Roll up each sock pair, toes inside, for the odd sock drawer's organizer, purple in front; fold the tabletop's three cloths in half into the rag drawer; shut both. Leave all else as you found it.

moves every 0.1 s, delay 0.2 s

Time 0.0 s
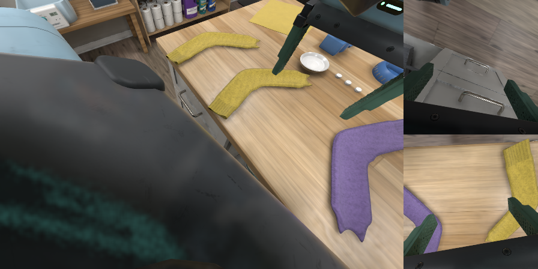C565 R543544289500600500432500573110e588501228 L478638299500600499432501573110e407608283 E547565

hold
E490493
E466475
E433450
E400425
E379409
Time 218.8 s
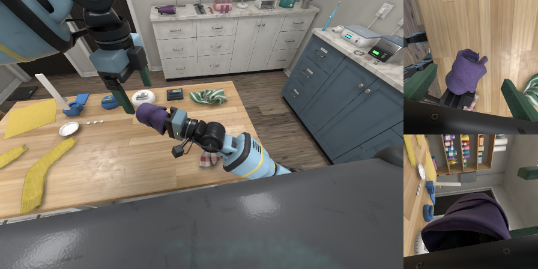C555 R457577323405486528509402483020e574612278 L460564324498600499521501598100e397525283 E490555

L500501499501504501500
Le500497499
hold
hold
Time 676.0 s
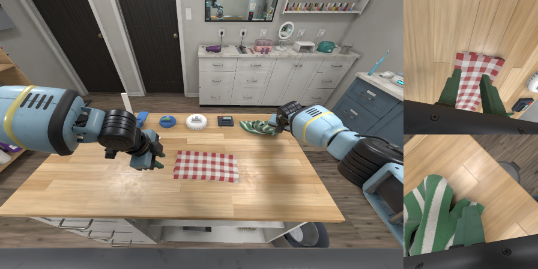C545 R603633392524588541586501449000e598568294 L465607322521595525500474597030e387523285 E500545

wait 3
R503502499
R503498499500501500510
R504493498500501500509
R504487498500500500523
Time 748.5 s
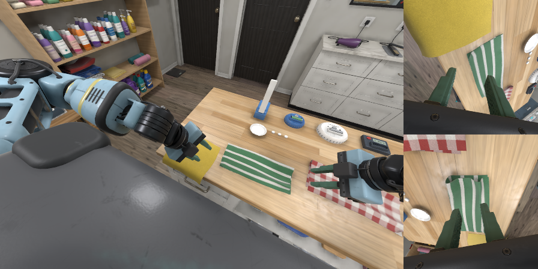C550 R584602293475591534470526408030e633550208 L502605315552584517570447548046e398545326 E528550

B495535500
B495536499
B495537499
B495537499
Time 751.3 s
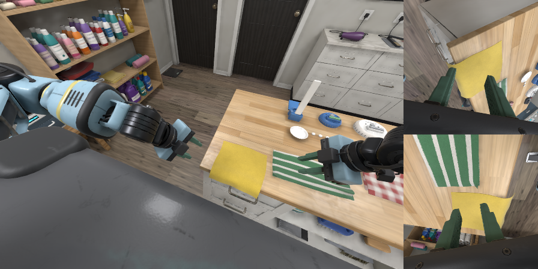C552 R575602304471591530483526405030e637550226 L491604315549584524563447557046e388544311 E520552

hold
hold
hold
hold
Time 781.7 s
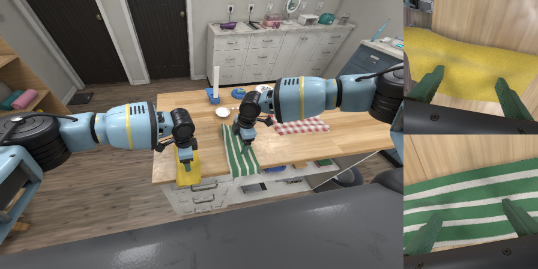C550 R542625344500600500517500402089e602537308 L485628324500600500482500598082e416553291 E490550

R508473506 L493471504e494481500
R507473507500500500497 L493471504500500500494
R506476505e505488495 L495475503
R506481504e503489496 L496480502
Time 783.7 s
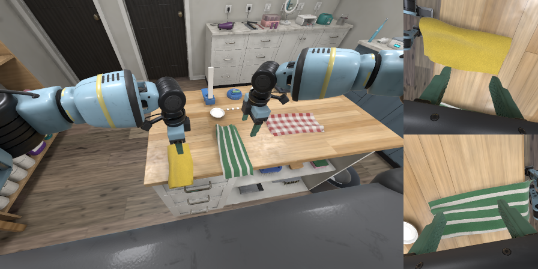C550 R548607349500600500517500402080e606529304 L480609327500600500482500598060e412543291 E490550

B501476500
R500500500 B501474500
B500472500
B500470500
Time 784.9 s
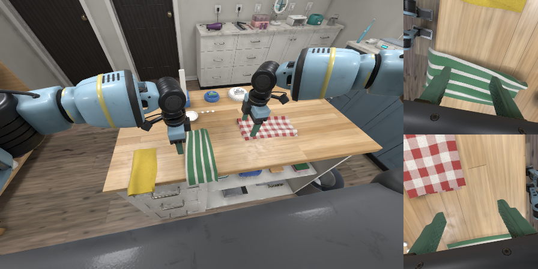C550 R548606349500600500517500402080e608529305 L481609327500600500482500598060e415543291 E490550

B500461500
B500460500
B500460500
B500460500
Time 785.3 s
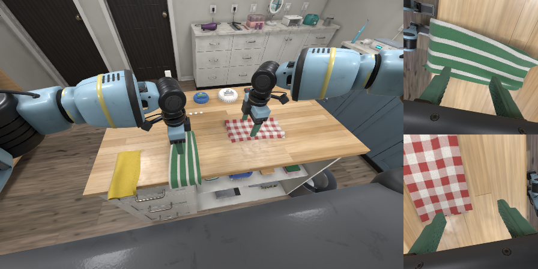C550 R548606349500600500517500402080e608529305 L480609327500600500482500598060e415543291 E490550

B501460500
B501460500
B500460500
B500460500
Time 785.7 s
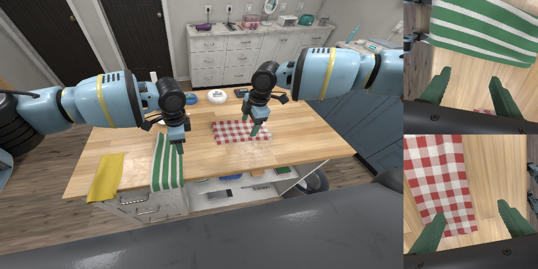C550 R548606349500600500517500402080e608529305 L480609327500600500482500598060e415543291 E490550

B500461500
B500462500
B500462501
B501463501
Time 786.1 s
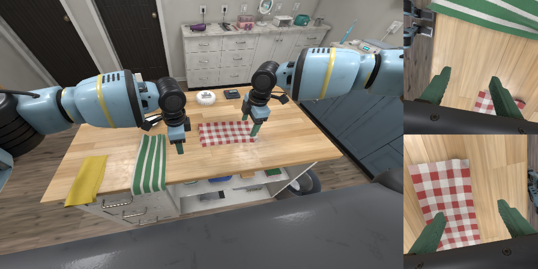C550 R548607349500600500517500402080e608529305 L480609327500600500482500598060e414543291 E490550

B501464500
B500465499
B500467500
B500468500
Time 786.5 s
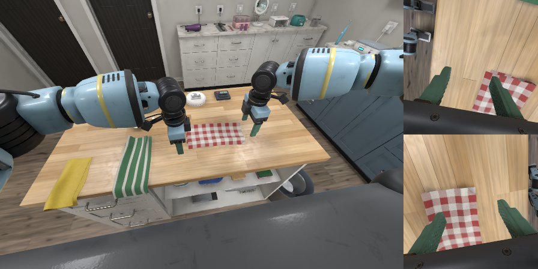C550 R548606349500600500517500402080e606529304 L480609327500600500482500598060e412543291 E490550

B500469500
B500471500
B500473500
B500475500
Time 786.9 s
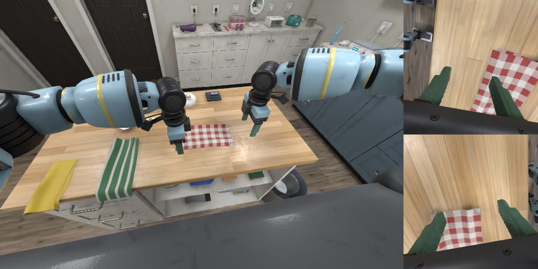C550 R548606349500600500517500402080e607529305 L480609326500600500482500598060e414543291 E490550

B500476500
B500478500
B501480500
B501482500
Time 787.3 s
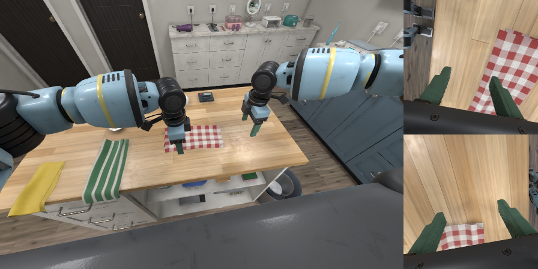C550 R548606349500600500517500402080e607529305 L480609327500600500482500598060e414543291 E490550

B500484500
B500486500
B500489500
B500491500
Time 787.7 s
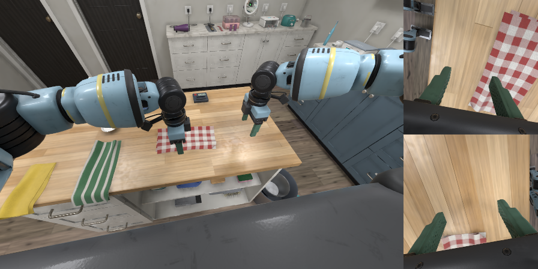C550 R548607349500600500517500402080e606529304 L480609326500600500482500598060e413543291 E490550

B500494500
B500496500
hold
hold
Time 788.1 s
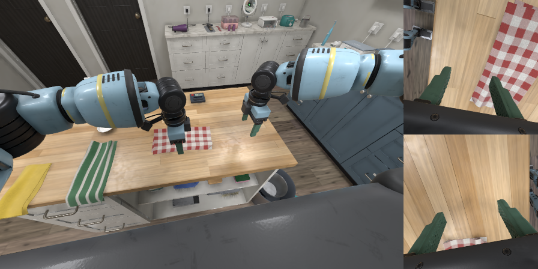C550 R548607349500600500517500402080e606529304 L480609326500600500482500598060e412543291 E490550

hold
E503500
E517500
E535500
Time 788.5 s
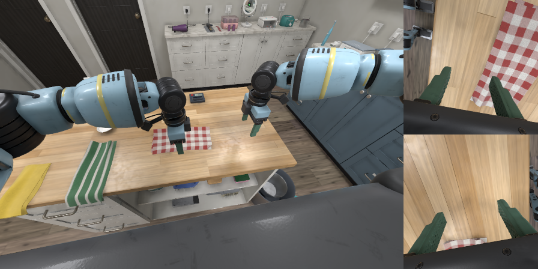C550 R548606349500600500517500402080e606529304 L481609327500600500482500598060e412543291 E490550

E543500
E533500
hold
hold
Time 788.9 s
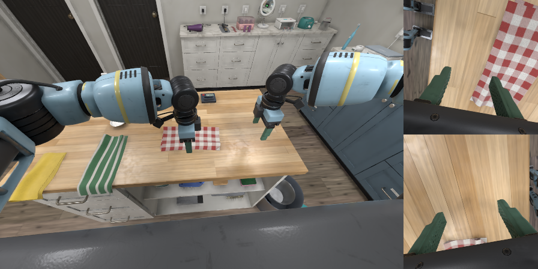C550 R563606342500600500504500400080e615529290 L493609328500600500496500600060e421543302 E498550

hold
hold
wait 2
R503500498 L500501502500503500500
R506500494500500500495 L500501504500506500505
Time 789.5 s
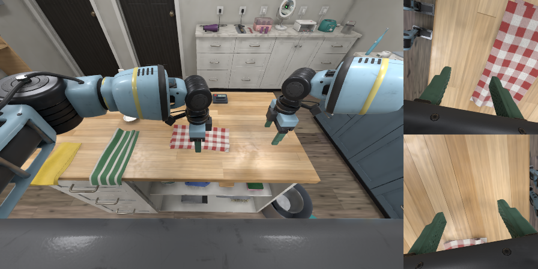C550 R567606339500600500500500400080e617529285 L497609329500600500500500600060e424543305 E500550

R510501490 L500502506500510500500
R515501486500500500495 L500503508500514500503
R519502482 L500504510500516500500
R522502480500500500495 L500504511500517500504
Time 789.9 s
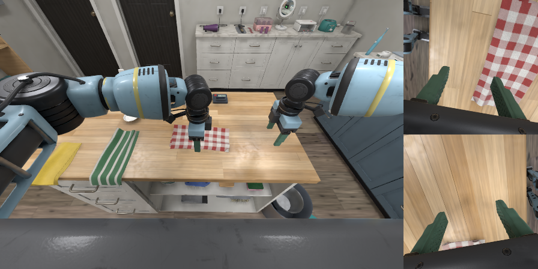C550 R571607336500600500500500400071e622529281 L497609331500600500511500599068e425544305 E500550

R523501479 L500504510500518500500
R523501478499500500495 L500504510500518500503
R523501477 L501504511501518500500
R524502478500500500495e517502474 L501504511501517500504
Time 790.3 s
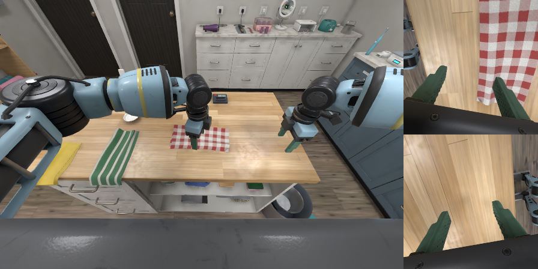C550 R580607327500600501500501400060e631531271 L497611335500600499537500593075e427545305 E500550

R524502478500500500500 L500504511500517500500e506500501
R523502477500500500495 L499504511500518500504e507499501
R522503477e516515469 L500504511500518500500
R520505477499500500496e515518469 L500505510500517500503
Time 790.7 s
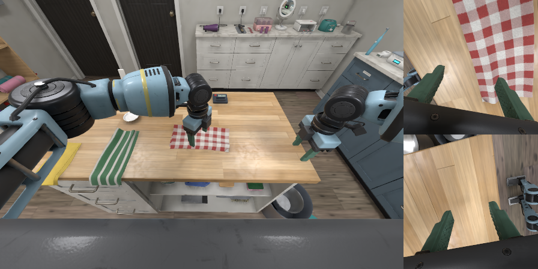C550 R590608317500600501500501400050e638533258 L497613340500600500560500580083e429546305 E500550

R519507475 L500504511501517500500
R517508475500500499496 L500504511501518500504
R516509474 L500503511500518500500
R515511473499500500496 L500504511500518500503
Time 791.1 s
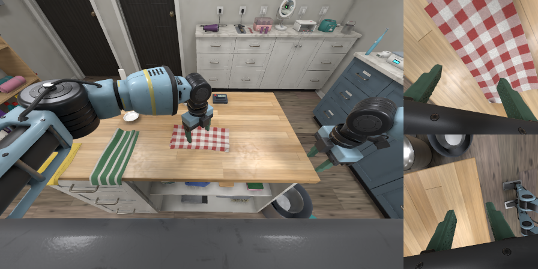C550 R599610307500600500500500400042e644540245 L497615345500600500579500561090e431547306 E500550

R514512474 L501504511500517500500
R514512474500500500496 L500505511500517500503
R514511473 L500507510501518500500
R513511473500500500497 L500509509501518500500
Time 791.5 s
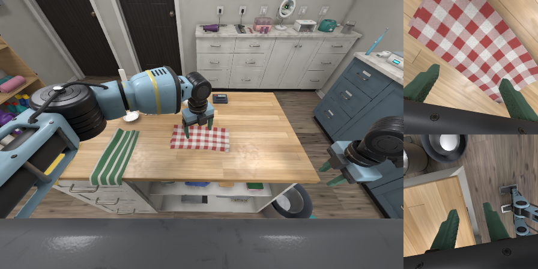C550 R605615296500600500500500400034e647545231 L498617349500600499593500538096e435549306 E500550

R512514475 L500511508500518501500
R510516479 L500513507500517501504
R509519481499500500500 L500515507500515500500
R506520484 L500514506500513500500
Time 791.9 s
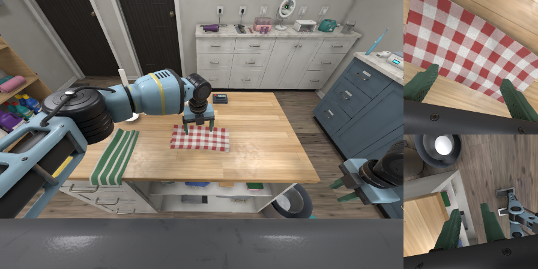C550 R611621285500600501500501400031e647548218 L498621353500600500599500511100e439553306 E500550

R504523486 L500514503500509500500e505504499
R502525489e501497500 L500514501501504500500
R501526490e502494505 L500512501
R501525490e501495506 L500513501500500500500
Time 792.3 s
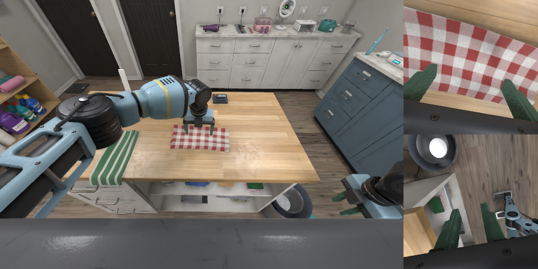C550 R613630278500600500500500400031e646548214 L497627355500600500600500495100e441555305 E500550

R502522491 L500513501
R501518493 L500512500
R501513495 L500508500
R501508497 L500505500
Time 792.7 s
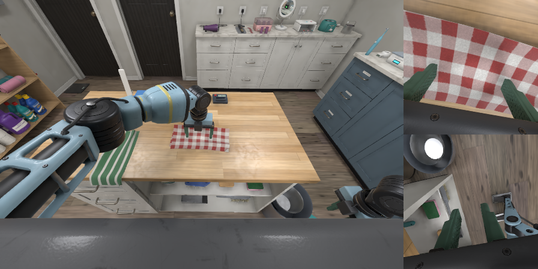C550 R613641274500600500500500400031e647547217 L497633355500600500600500494100e443558304 E500550

R500504498 L500503500
hold
hold
hold
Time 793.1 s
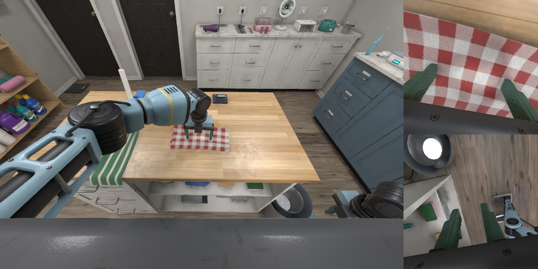C550 R614644273500600500500500400031e647547218 L498634356500600500600500494100e443559304 E500550

L499502499500499500500
L498502499500498500500
L494503497500494500500
L490503495500491500500
L488503494500488500500
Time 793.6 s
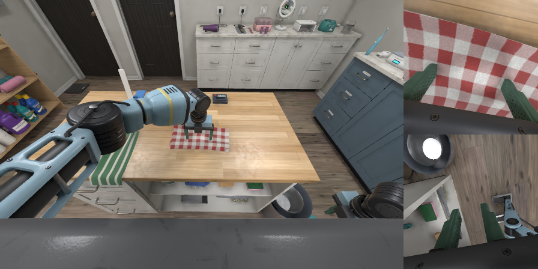C550 R614644273500600500500500400031e647547218 L497634355500600500600500495100e442559304 E500550

L486503494499487500500
L486503493499487500500
L486503493500486500500
L486503493500486500500
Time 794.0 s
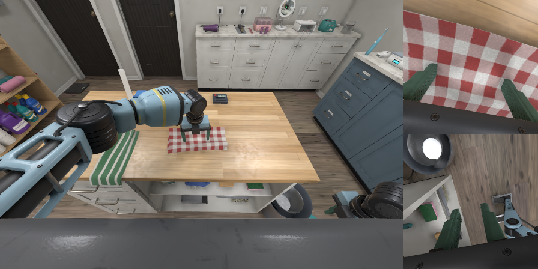C550 R614644273500600500500500400031e647547218 L492634353500600500599500514100e434559305 E500550

L486503493499486500500
L486503493499486500500
L486503494500486500500e484497499
Re501498503 L486503493500486500500
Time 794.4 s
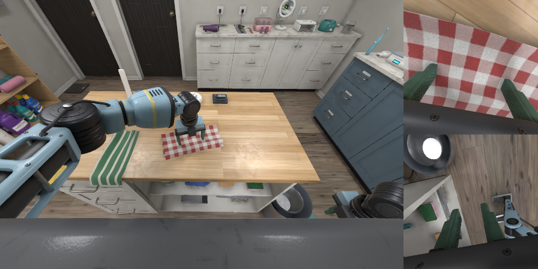C550 R614644273500600500500500400031e647547218 L487634350500600500594500533100e427558304 E500550

L486503493499487500500
L486503493500487500500
L487503493500486500500
L486503493500486500500
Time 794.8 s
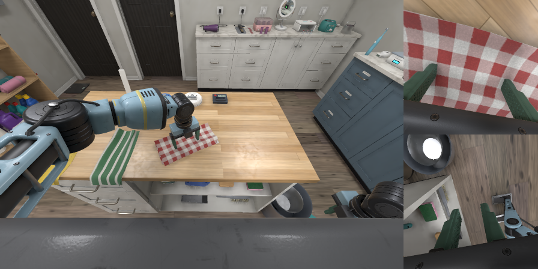C550 R614644274500600500500500400031e647547218 L482635348500600500586500551100e421557303 E500550

L486503493500486499500
L486503493500486499500
L486503493499486500500
L487503493500487500500
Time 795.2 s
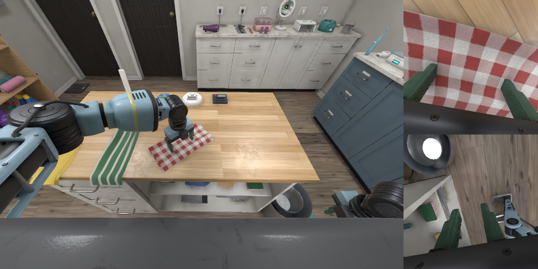C550 R614644273500600500500500400031e647547218 L477635345500600500576500565100e416557302 E500550

L487503493500487500500
L486503493500486500500
L486503493500486500500
L486503493500486500500e485498496
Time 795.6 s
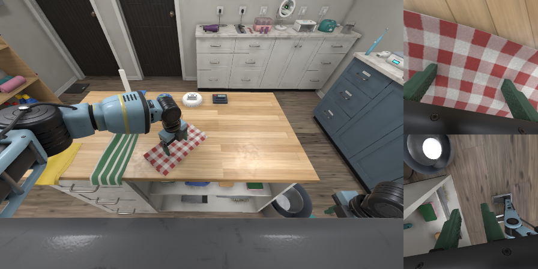C550 R614644273500600500500500400031e647547218 L471635342500600500559500581100e409557300 E500550

L486503493500486500500e486498496
L486503493500486500500e486500494
L486503493500487499500e486500493
L486503493500487500500
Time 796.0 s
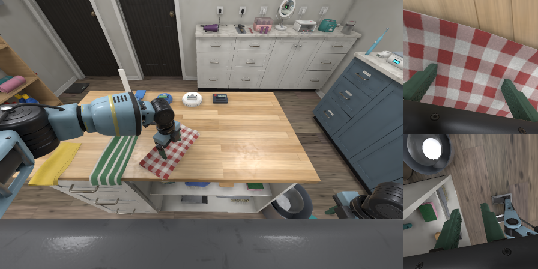C550 R614644273500600500500500400031e647547217 L466634340500600500544500590100e405556298 E500550

L486503493500486500500
L486503493500486500500
L486503493500486500500
L487503493500487500500
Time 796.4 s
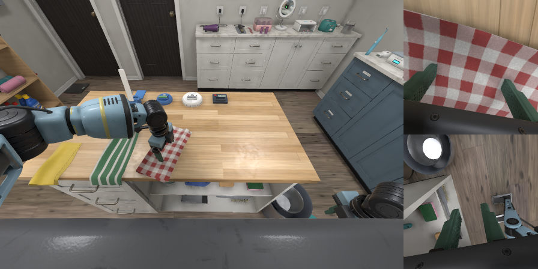C550 R614644273500600500500500400031e647547218 L460634337500600500523500597100e398556295 E500550

L487503494500488500500
L489503495500490500500
L492503496500493500500
hold
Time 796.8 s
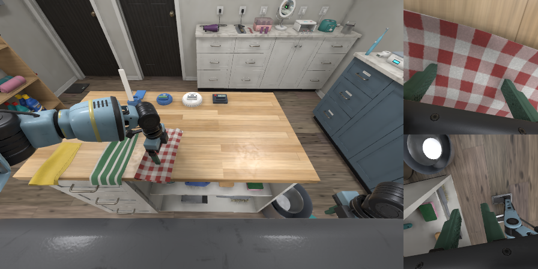C550 R614644273500600500500500400031e647547218 L455634334501600500505500600100e393556292 E500550

L498503498501499501500
hold
hold
L499503499500500500500
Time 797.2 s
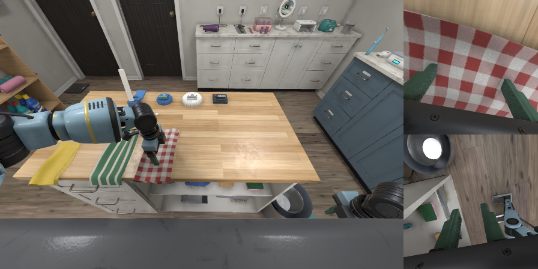C550 R614644273500600500500500400031e647547218 L454634334500600500500500600100e393556292 E500550

L499503498
L499503496
L499503494
L499503494
L499502494
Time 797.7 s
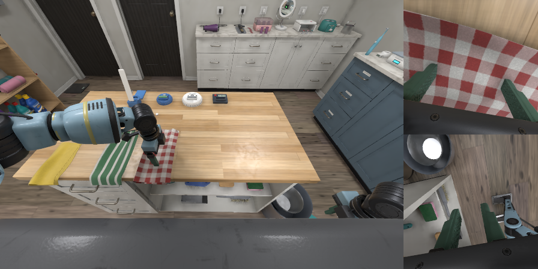C550 R614644273500600500500500400031e647547218 L454634332500600500500500600100e392556291 E500550

L499499496
L499496498500500500497
L498492498501500500500
L495488497503500501491
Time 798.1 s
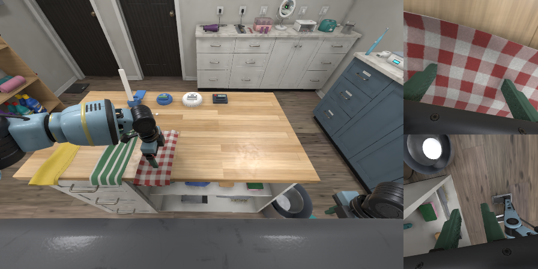C550 R614644273500600500500500400031e647547218 L453633331500600500500500600097e391556291 E500550

L490484494505499502500
L486480491506499502489e482485489
R500500500 L482477489508500502500
L480477488508500503491
